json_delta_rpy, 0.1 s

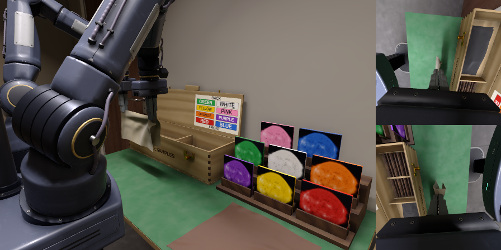R 392 33 247, 0 0 -100, -100 0 0, 2. L 392 232 247, 0 -1 -100, 100 0 0, 2. Base. Camera -38 -610 412, 66 71 -25, 73 -68 -3

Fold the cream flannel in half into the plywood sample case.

{"right": {"position": {"x": 10.4, "y": 19.1, "z": 4.8}}, "left": {"position": {"x": 9.4, "y": 18.4, "z": 4.2}, "rotation": {"roll": 0.4, "pitch": -0.7, "yaw": 0.0}}}
